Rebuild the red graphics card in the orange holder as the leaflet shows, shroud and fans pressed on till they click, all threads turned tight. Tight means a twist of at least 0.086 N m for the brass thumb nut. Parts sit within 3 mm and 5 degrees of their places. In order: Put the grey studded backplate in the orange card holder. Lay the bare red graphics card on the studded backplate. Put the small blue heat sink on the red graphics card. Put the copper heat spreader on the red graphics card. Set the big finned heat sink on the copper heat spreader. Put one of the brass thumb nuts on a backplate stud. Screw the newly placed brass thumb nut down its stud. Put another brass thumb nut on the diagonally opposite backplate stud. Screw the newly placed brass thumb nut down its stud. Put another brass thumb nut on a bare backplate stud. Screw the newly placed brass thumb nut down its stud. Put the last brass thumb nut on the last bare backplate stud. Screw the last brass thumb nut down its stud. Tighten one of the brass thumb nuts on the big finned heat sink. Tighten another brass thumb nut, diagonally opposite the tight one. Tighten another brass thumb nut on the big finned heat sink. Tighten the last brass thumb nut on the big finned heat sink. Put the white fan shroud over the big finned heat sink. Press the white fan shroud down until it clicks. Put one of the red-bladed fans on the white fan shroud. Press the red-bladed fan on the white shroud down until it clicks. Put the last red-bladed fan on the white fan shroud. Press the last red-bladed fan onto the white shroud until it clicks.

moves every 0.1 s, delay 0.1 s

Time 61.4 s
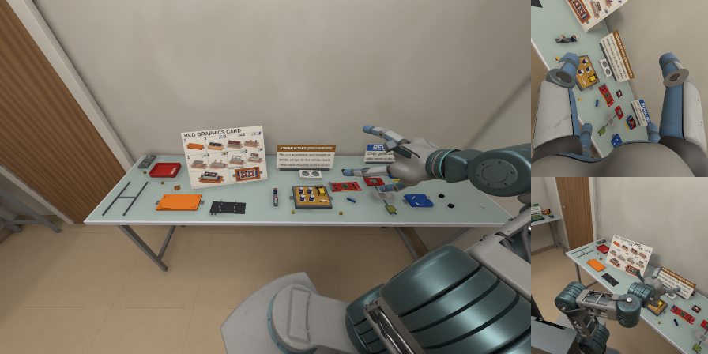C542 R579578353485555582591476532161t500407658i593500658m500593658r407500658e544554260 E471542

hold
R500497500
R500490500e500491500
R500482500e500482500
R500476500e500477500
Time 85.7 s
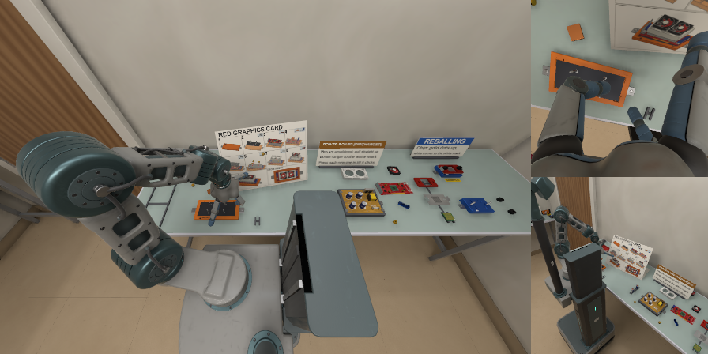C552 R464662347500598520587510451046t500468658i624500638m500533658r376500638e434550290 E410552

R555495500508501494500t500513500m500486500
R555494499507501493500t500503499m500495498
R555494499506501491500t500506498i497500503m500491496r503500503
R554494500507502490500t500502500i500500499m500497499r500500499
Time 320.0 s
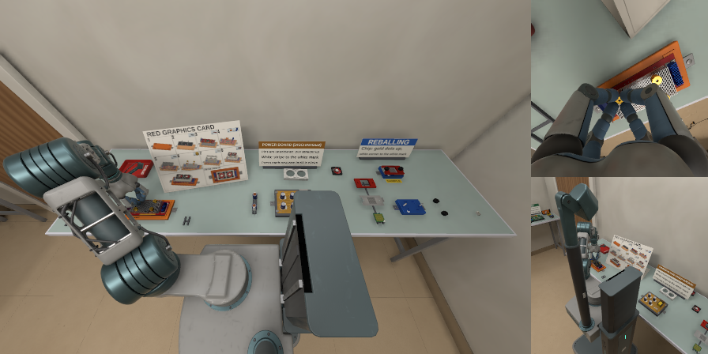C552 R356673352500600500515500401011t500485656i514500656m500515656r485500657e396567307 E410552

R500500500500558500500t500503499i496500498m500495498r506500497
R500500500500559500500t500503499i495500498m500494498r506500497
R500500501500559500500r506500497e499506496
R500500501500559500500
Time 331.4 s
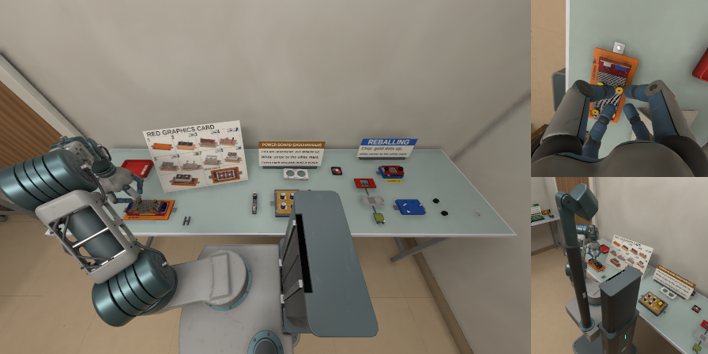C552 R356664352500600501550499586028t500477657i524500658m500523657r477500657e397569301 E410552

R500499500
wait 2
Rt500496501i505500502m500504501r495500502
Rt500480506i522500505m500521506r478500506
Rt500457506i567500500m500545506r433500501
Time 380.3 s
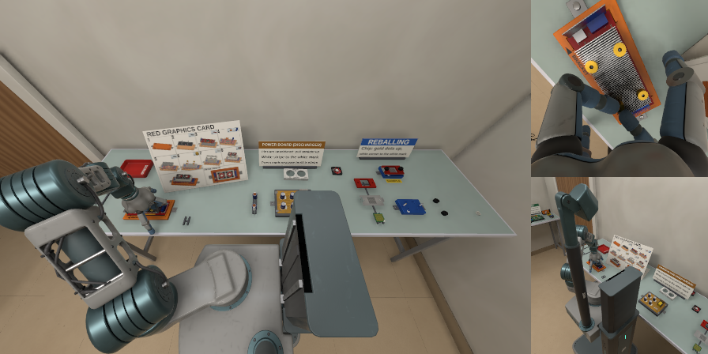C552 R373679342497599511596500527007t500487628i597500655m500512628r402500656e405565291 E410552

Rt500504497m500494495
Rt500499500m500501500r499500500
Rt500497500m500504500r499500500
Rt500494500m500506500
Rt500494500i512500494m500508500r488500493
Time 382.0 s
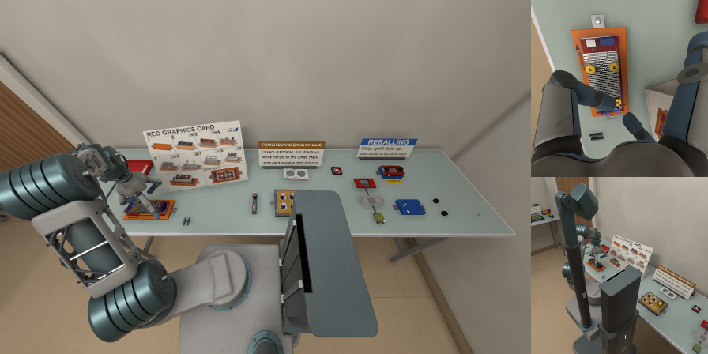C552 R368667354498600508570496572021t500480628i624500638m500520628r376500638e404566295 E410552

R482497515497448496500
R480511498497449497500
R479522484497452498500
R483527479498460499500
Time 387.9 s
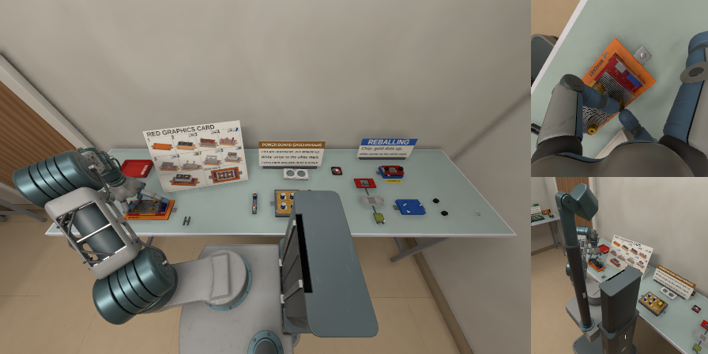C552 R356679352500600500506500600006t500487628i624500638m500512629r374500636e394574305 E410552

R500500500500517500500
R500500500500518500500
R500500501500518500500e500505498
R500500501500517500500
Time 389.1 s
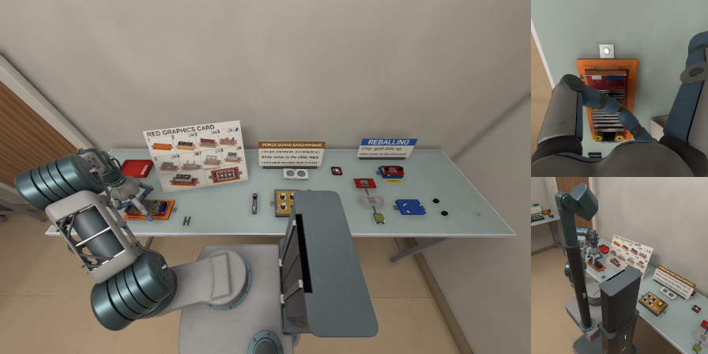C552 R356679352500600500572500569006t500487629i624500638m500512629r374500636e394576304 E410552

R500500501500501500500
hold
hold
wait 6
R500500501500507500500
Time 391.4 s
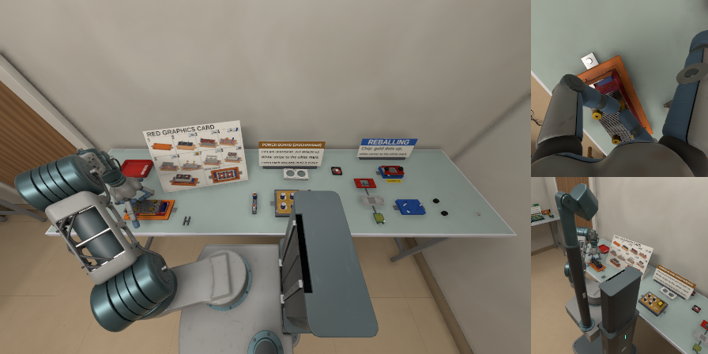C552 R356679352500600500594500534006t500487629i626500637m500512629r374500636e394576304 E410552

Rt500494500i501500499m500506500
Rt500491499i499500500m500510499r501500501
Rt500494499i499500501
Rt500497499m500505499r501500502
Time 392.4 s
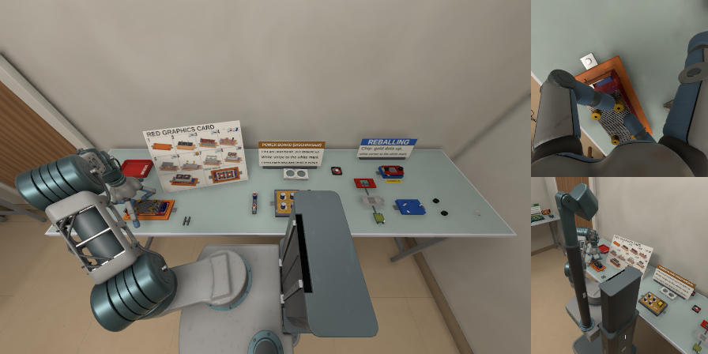C552 R356679352500600500594500534025t500478627i624500638m500522628r375500638e395576304 E410552

R500485500
R500482500
R500484500
R500490500
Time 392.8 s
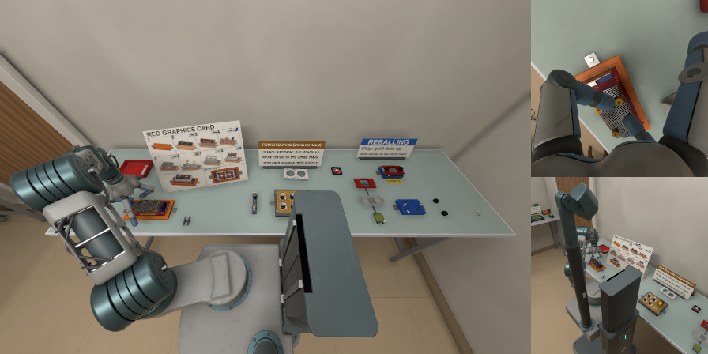C552 R356674352500600500594500534025t500478627i624500638m500522628r375500638e395574303 E410552

hold
hold
hold
R500494500
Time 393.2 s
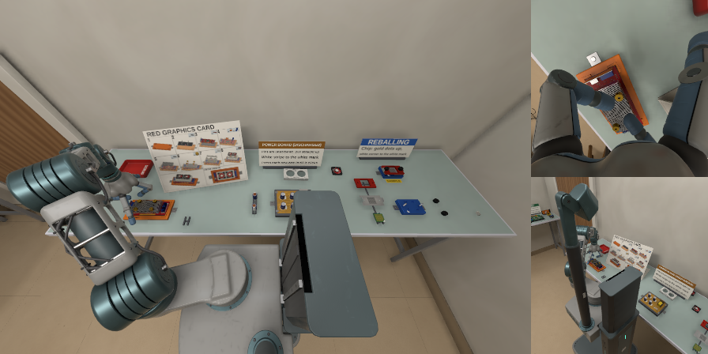C552 R356671352500600500594500534025t500478627i624500638m500522628r375500638e396573302 E410552

R500487500
R500484500
R500487500
R500492500
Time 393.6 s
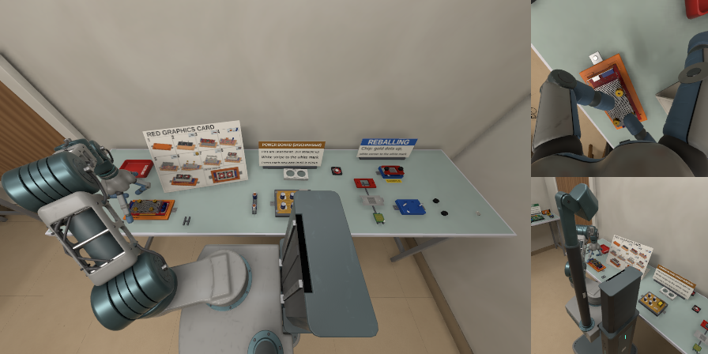C552 R356666352500600500594500534025t500478627i624500638m500522628r375500638e397571301 E410552

hold
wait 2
Rt500498504m500502504
Rt500485519m500515519
Rt500462530m500542531
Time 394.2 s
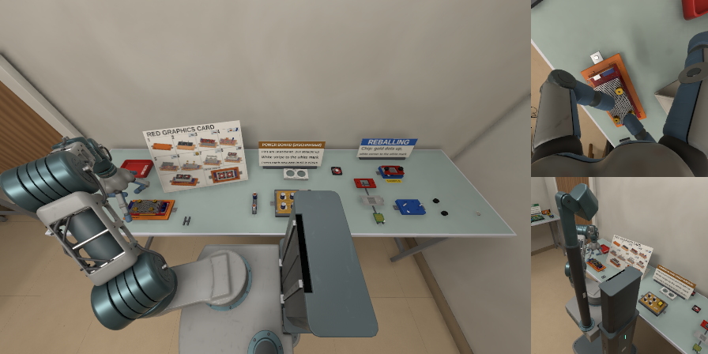C552 R356665352500600500594500534026t500478628i624500638m500522628r375500638e397570301 E410552

Rt500440525m500559526
Rt500447511m500553513
hold
Rt500486497m500518497
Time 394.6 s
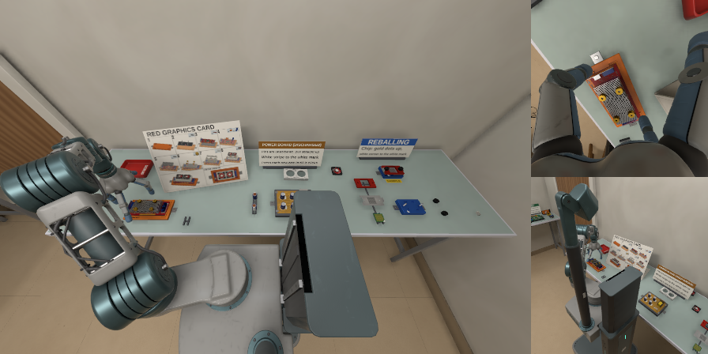C552 R356665352500600500594500534136t500420660i624500638m500575660r375500638e397570301 E410552

Rm500509498
hold
Rt500507499i487500510m500501498r506500505
Ri481500514m500501498r517500514
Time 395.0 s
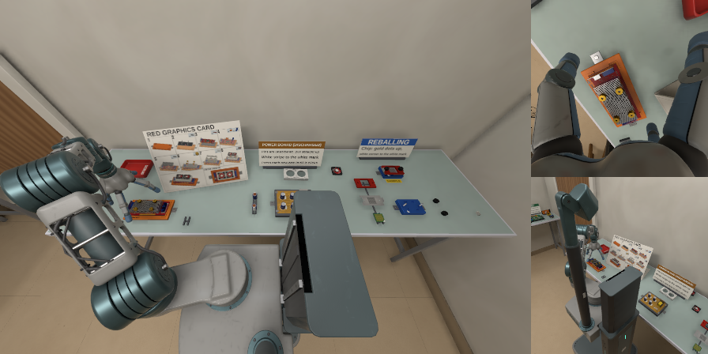C552 R356665352500600500594500534161t500407657i624500638m500593658r375500638e397570301 E410552

Rt500509500i481500513m500500498r514500511
Rt500508500i485500509m500496500r519500513
Ri489500505m500494501r520500512
Ri491500503m500493501r521500511
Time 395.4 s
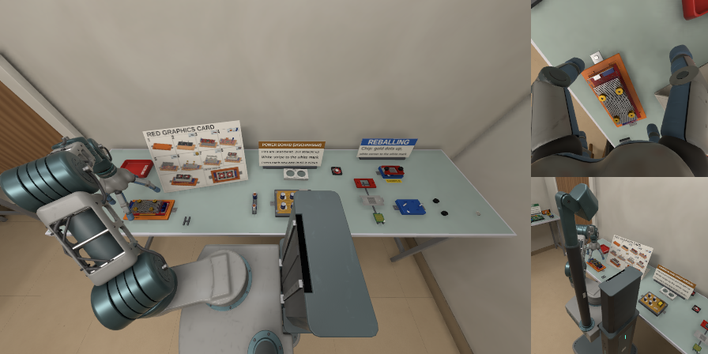C552 R356665352500600500594500534156t500417657i604500652m500592656r391500650e397570301 E410552

Ri493500502m500493501r521500509
Ri492500502m500493500r522500508
Ri491500502m500493500r522500506
Ri491500502r523500505
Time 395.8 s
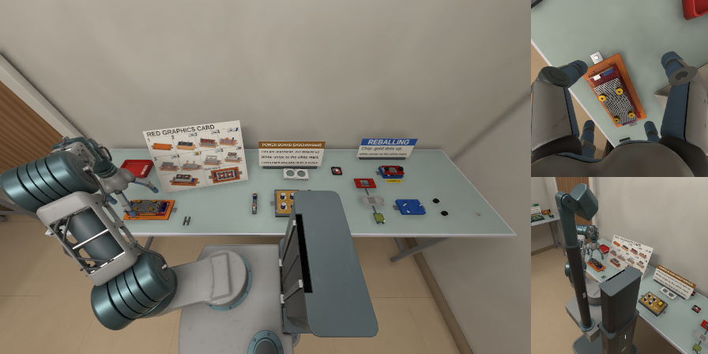C552 R356665352500600500594500534144t500421657i594500655m500584657r416500663e397570301 E410552

Ri492500501r523500503
Ri492500501r523500502
Ri492500501r523500500
R501499500501499500500i493500500r523500499
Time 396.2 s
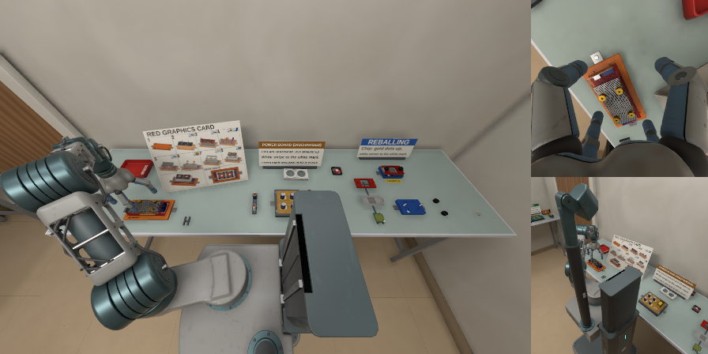C552 R356665352500600500594500534139t500421657i584500657m500579657r443500668e397570301 E410552

R508496500502497501500r523500497
R518492500503493502500r522500496
R531485500506487503500r522500494
R541481499509483503500r522500493
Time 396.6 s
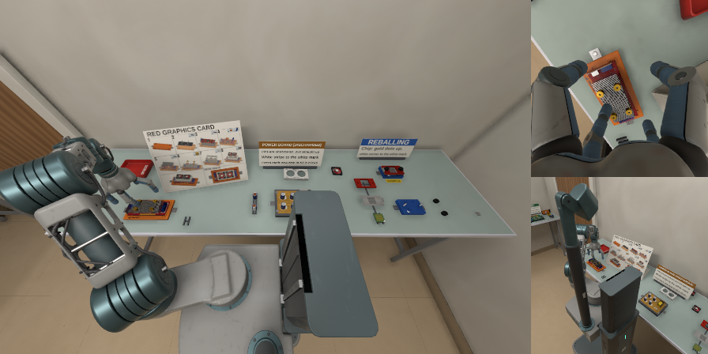C552 R359664352499600502592501539139t500421657i577500657m500579657r470500666e400568299 E410552

R548478498511481503500r521500492
R551477498512480503500r520500490
R551477499512479502500r519500489
R551477499512479501500r516500489
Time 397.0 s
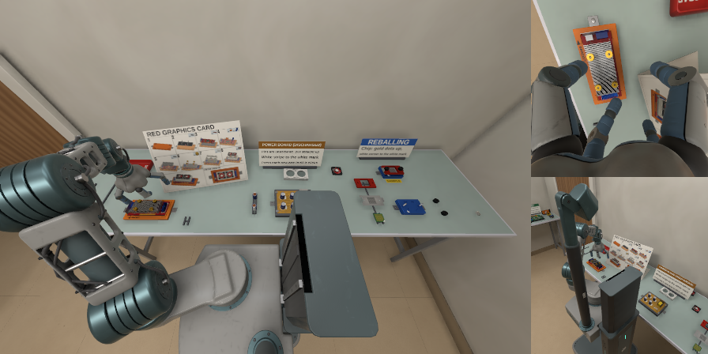C552 R378655352491598516578497562139t500421657i577500657m500579657r495500657e414557285 E410552

R551477499513480500500r512500491
R551477499513480500500r508500492
R551478499513480499500r506500493e523494468
R551480501513480497500r505500494
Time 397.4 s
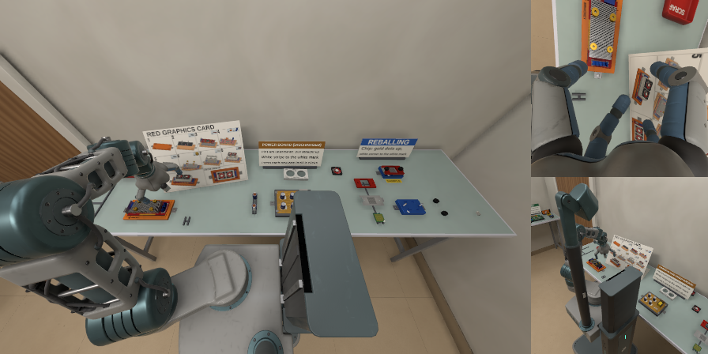C552 R399645352482594530557485581139t500421657i577500657m500579657r512500645e427550271 E410552

R553483504514481495500r504500494
R554488509513481492500r504500494e500497494
R553496514511481488500r503500494e492498509
R551503519509482485500r503500494e491499521
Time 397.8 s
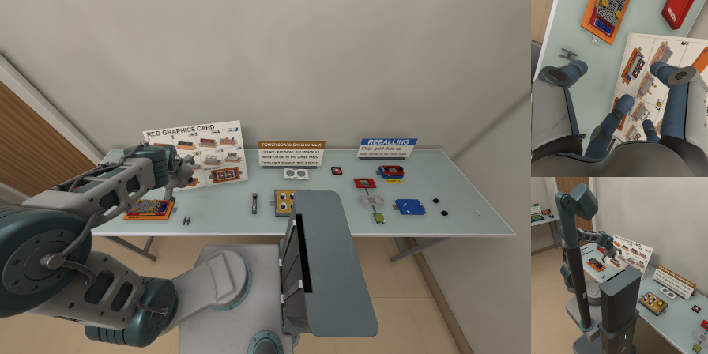C552 R421638354477588542531465589139t500421657i577500657m500579657r517500638e432549263 E410552

R549508522508483484500r502500494e495500529
R549510522506483482500r502500494e499500533
R549511523506483481500r502500494e504500534
R549512523505483481500r502500493e510502533
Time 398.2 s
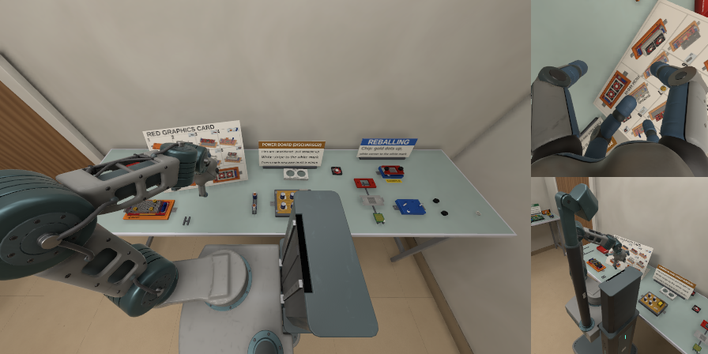C552 R442640362485587548498451587139t500421657i577500657m500579657r521500631e429549273 E410552

R549511523505484481500r502500493e513503533
R548511523504484481500r502500493
R548511524503484481500r501500493
R549512523501483482500r501500493
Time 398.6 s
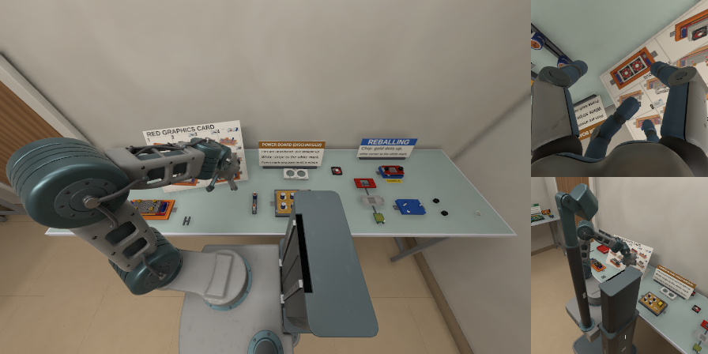C552 R463645372496586551464451579139t500421657i577500657m500579657r523500623e435550287 E410552

R549511523499483483500r501500493
R548512524497483483500r501500493
R548512524496483484500r501500493
R548512524494483485500r500500493
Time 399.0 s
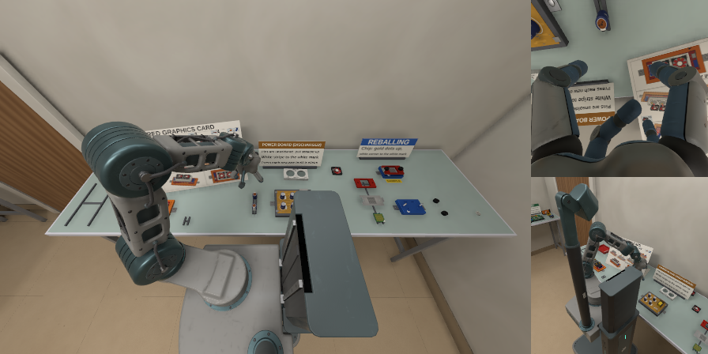C552 R483650382505586550435464567139t500421657i577500657m500579657r524500614e445554301 E410552

R549512524493483485500r500500493
R548513524493482486500r500500493
R548514522491482488500r499500493
R549516519488481490500r499500493
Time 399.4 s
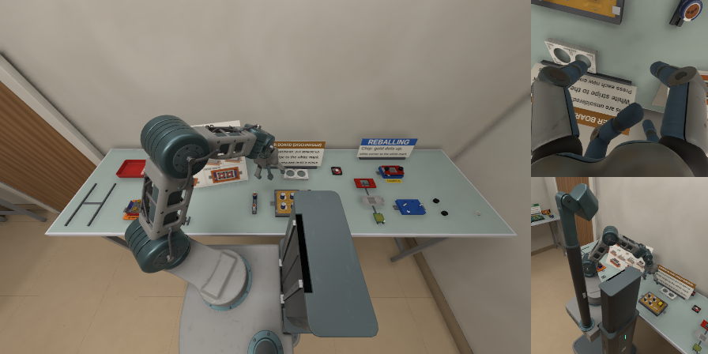C552 R504655392511589544414486550139t500421657i577500657m500579657r525500606e457561316 E410552

R549519516484481494500
R548521512480481497500
R546522508478482501500
R541522505479483504500r500500499
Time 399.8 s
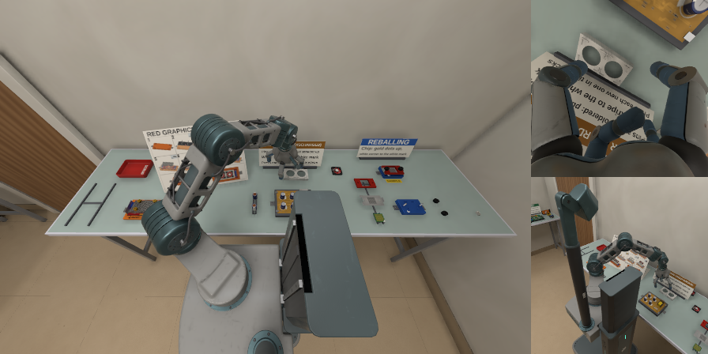C552 R524663398509596525403503525139t500421657i577500657m500579657r524500599e473571333 E410552

R531518502483487505500
R520512501489492504500
R509505500495496502500
R503501500498499500500
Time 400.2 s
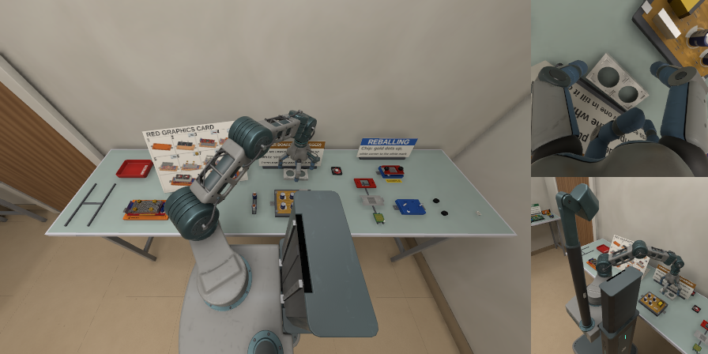C552 R537671398500600502400500505139t500421657i577500657m500579657r524500599e489583348 E410552

R500500500
hold
hold
hold
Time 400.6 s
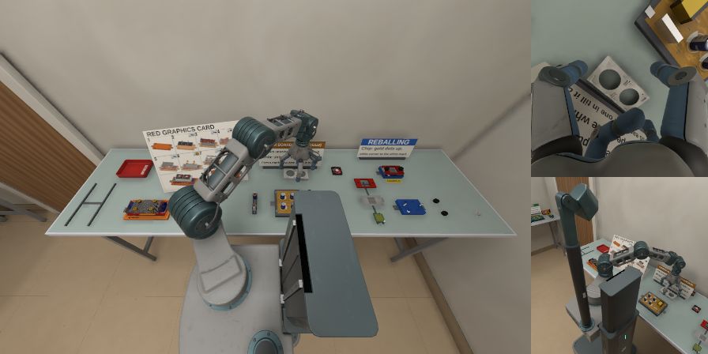C552 R538671398500600500400500504139t500421657i577500657m500579657r524500599e490584350 E410552

hold
hold
R501506499
R502513498
R502520498
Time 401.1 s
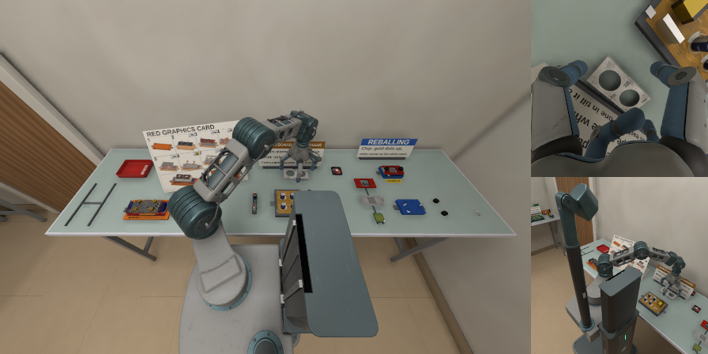C552 R539673398500600500400500504139t500421657i577500657m500579657r524500599e490584350 E410552

R501522499
R500519500
R500513500
R500506500
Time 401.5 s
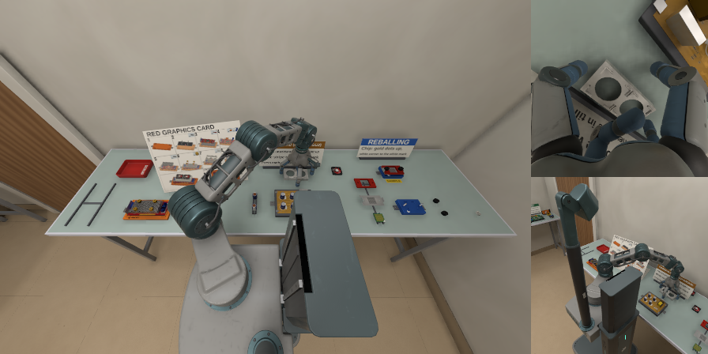C552 R539681398500600500400500504139t500421657i577500657m500579657r524500599e492588351 E410552

R500502500
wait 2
Rt500509500m500492500
hold
Rm500492500
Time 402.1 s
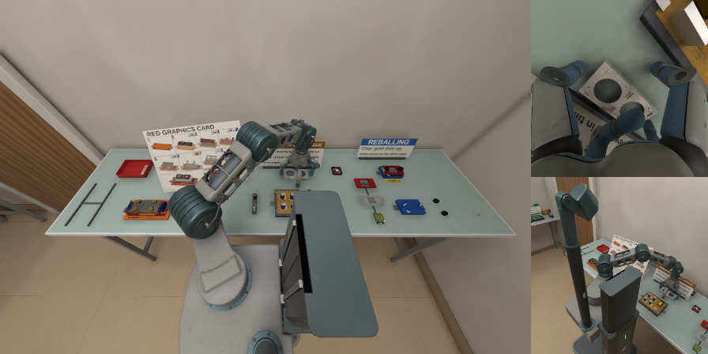C552 R539682398500600500400500504136t500423657i577500657m500577657r524500599e492589351 E410552

Rm500495500
Rm500493500
Rt500502501m500490501
Rt500503501m500488501
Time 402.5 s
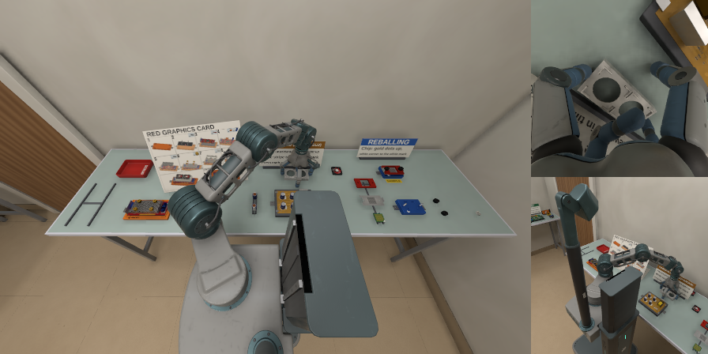C552 R539682398500600500400500504124t500428657i577500657m500571657r524500599e492589351 E410552

Rt500505501m500488501
Rt500507501m500488501
Rt500510501
hold
hold
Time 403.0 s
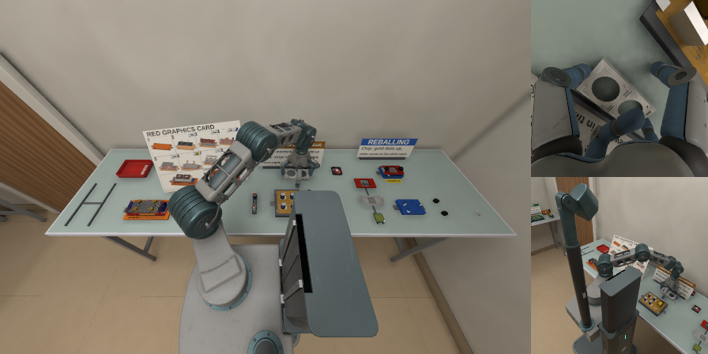C552 R539682398500600500400500504122t500428658i577500657m500569658r524500599e492589351 E410552

R500491500
R499481499
R494471499
R485466500
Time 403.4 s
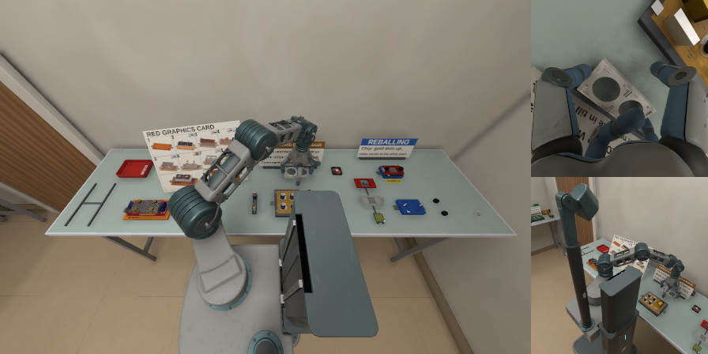C552 R539677398500600500400500504122t500429658i577500657m500569658r524500599e491587351 E410552

R471462501
R460462500
R453462499500499500500
R453463500
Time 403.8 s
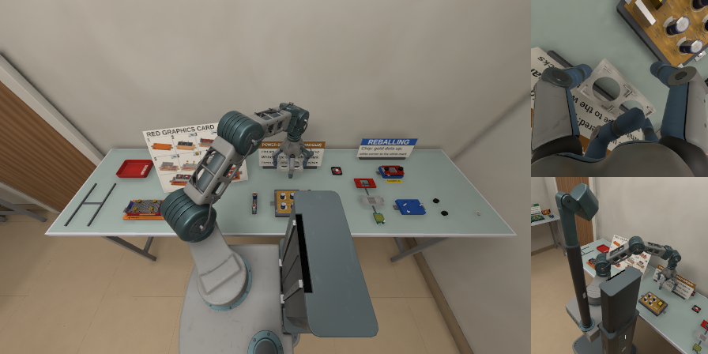C552 R526662398500600500400500504122t500429658i577500657m500569658r524500599e482577347 E410552

R453464500e466483486
R452465498
R448471495
R446479492
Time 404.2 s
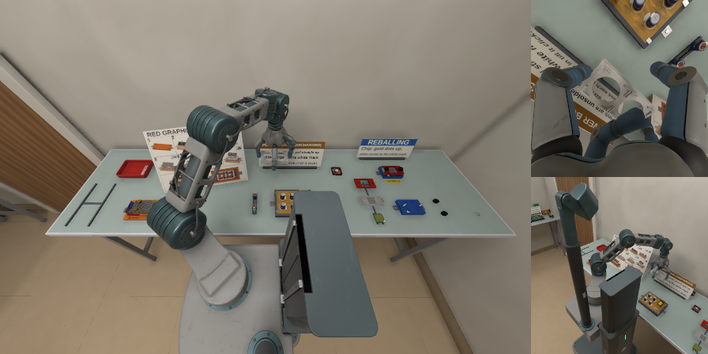C552 R506647397501600501400501503122t500429658i577500657m500569658r524500599e467569340 E410552

R444491487
R443500483
R444506480499499500500
R445509479
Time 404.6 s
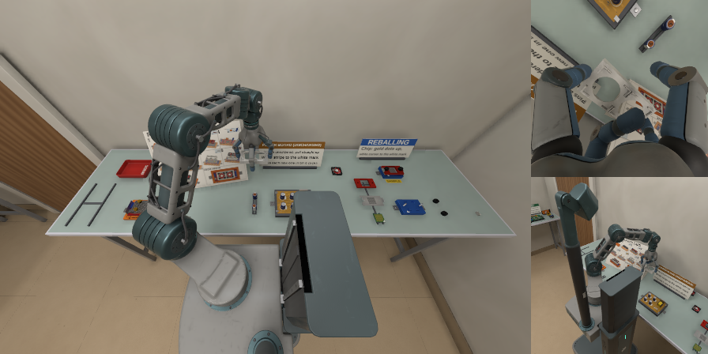C552 R482644392501600501400501503122t500429658i577500657m500569658r524500598e452562330 E410552

R445511479
R445511479
R445510479500499501500
R445510479
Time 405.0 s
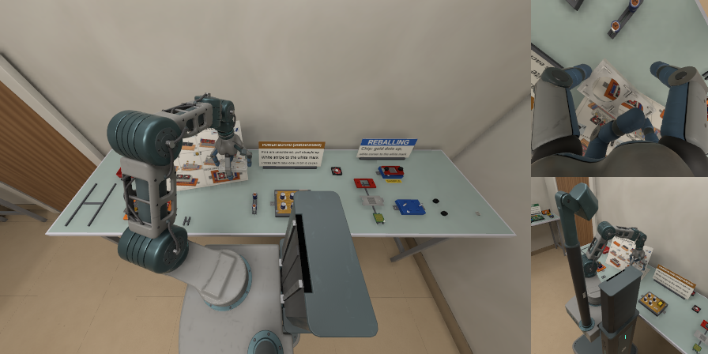C552 R459649383501600500400501502122t500429658i577500657m500569658r524500598e440559319 E410552

R445510479
R445511479
R445511479
R445510479
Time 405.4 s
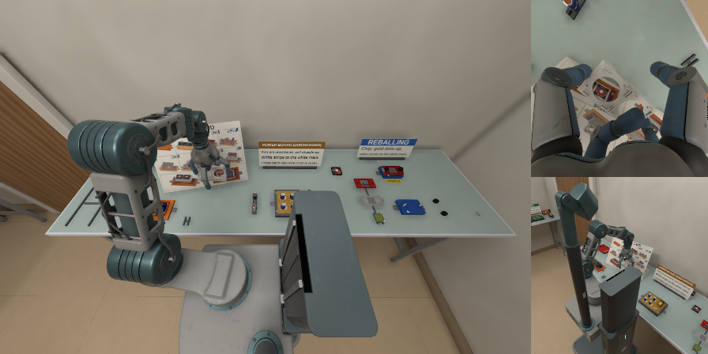C552 R436653374500600500400500502122t500429658i577500657m500569658r524500599e431557310 E410552

R445510479
R444510479500499500500e481504486
R445511479e481505486
R445511479e480507490
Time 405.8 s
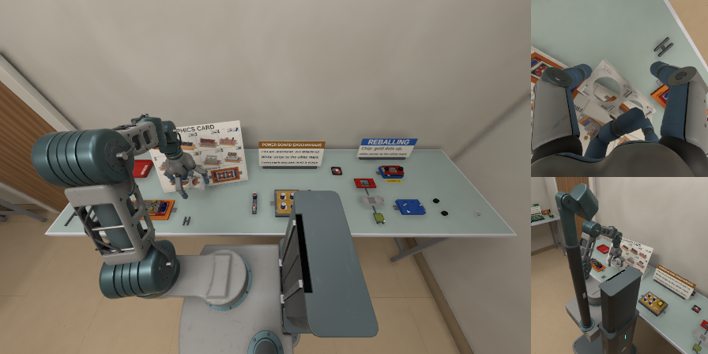C552 R413657365501600500400501501122t500429658i577500657m500569658r524500598e423556303 E410552

R445510479
R445511480
R445511479
R445510479500499501500
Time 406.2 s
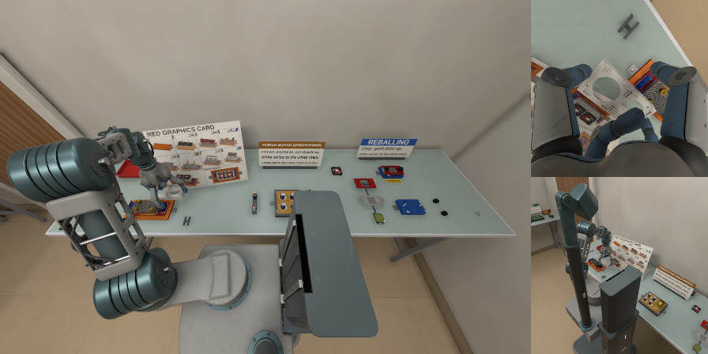C552 R390662356501600500400501501122t500429658i577500657m500569658r524500598e414559299 E410552

R447509480
R451509482
R463507486
R476505490
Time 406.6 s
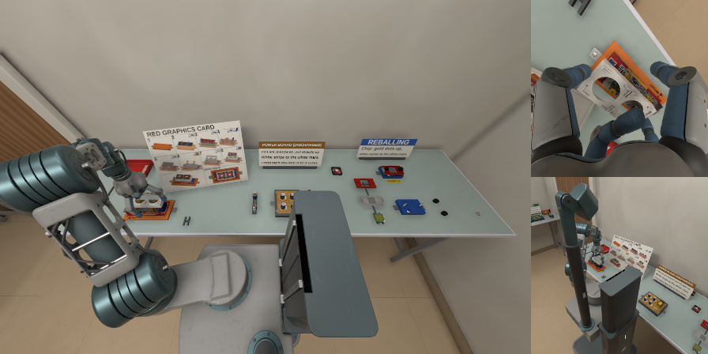C552 R368666348501600500400501501122t500429658i577500657m500569658r524500598e405563298 E410552

R489502495
hold
hold
R500500501
